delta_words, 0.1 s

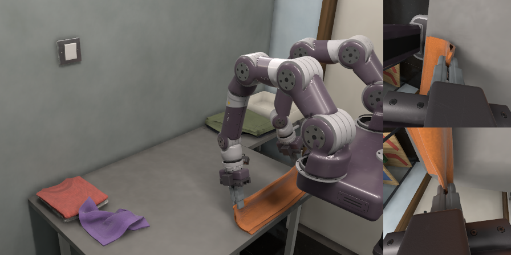R 448 810 1387, 47 88 2, -68 34 65, 5. L 178 813 1113, 17 94 -31, -68 34 65, 7. Base. Camera 1667, 1 43 90, 100 -2 0

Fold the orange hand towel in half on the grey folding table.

R right 7 up 10 near 6 tipaway 0 close 5 L right 7 up 11 near 6 cw 1 tipleft 1 open 1 B500500500
